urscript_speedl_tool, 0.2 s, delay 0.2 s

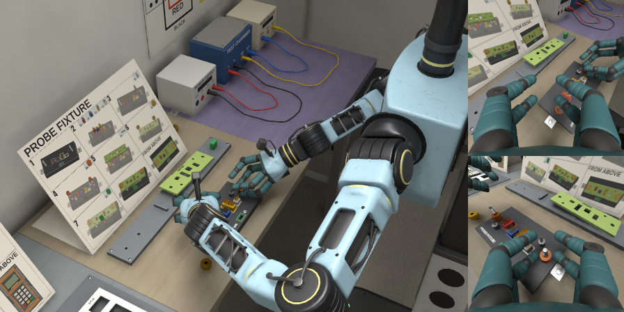R 11 1031 1038, -84 52 -17, -20 0 98, 24, tips 19 -20 131, 19 20 131, -19 20 130, -19 -19 130. L -89 969 911, -15 57 80, 98 0 19, 28, tips 19 22 131, 19 -22 131, -19 -22 131, -19 22 131. Base. Camera 1080, 0 67 74, 100 0 0

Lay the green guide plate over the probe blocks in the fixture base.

speedl(in_tool([0.052, 0.002, -0.038, -0.01, 0.01, -0.01]), a=5) # right
rq_move(199) # right
set_thumb([0.000, 0.000, 0.000]) # right
set_index([0.000, 0.000, 0.000]) # right
set_middle([0.000, 0.000, 0.000]) # right
set_ring([0.000, 0.000, 0.000]) # right
speedl(in_tool([0.028, 0.003, 0.054, -0.50, -0.23, 0.39]), a=5) # left
rq_move(137) # left
set_thumb([0.000, 0.081, 0.004]) # left
set_index([0.000, -0.079, 0.000]) # left
set_middle([0.000, -0.080, 0.000]) # left
set_ring([0.000, 0.081, 0.001]) # left
set_base([0.000, 0.000, 0.00])
